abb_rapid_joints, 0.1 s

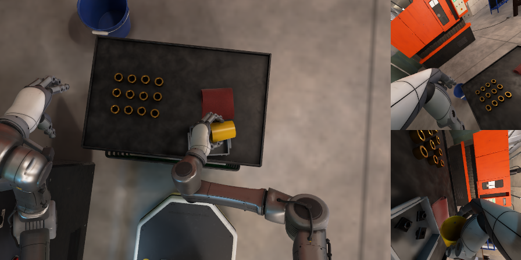R joints 46 19 -91 89 -6 -96 65, 591 -61 848, 26 -63 -74, 95 30 8, 54, tips 12 12 134, 24 81 135, 6 84 135, -11 80 131. L joints 27 28 4 128 28 -116 21, 575 352 1133, 0 0 -100, -100 0 0, 104, tips 9 10 133, 25 -112 135, 6 -113 135, -11 -113 131. Torso joints 848. Camera 500 8 1869, 8 0 -100, 10 -99 1
T_ROB_R: MoveAbsJ [46.2,19.0,-90.6,89.2,-5.8,-96.0,64.8], vmax, fine, tool0;
T_ROB_R: g_MoveTo 54.3;
T_ROB_R: Set_thumb [12.2,11.6,133.9];
T_ROB_R: Set_index [24.4,80.7,135.4];
T_ROB_R: Set_middle [6.1,83.6,134.7];
T_ROB_R: Set_ring [-11.2,79.9,131.4];
T_ROB_L: MoveAbsJ [27.1,28.0,4.4,128.4,28.1,-115.5,21.0], vmax, fine, tool0;
T_ROB_L: g_MoveTo 103.7;
T_ROB_L: Set_thumb [8.8,9.9,133.1];
T_ROB_L: Set_index [24.9,-112.5,134.8];
T_ROB_L: Set_middle [6.5,-112.5,135.3];
T_ROB_L: Set_ring [-11.4,-113.3,131.3];
Set_torso [848.2];

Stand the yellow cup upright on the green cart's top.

T_ROB_R: MoveAbsJ [45.8,21.3,-84.3,92.8,-2.0,-88.6,68.6], vmax, fine, tool0;
T_ROB_R: g_MoveTo 39.0;
T_ROB_R: Set_thumb [12.2,59.6,119.9];
T_ROB_R: Set_index [22.5,54.3,128.1];
T_ROB_R: Set_middle [6.6,69.2,131.7];
T_ROB_R: Set_ring [-10.3,72.8,130.2];
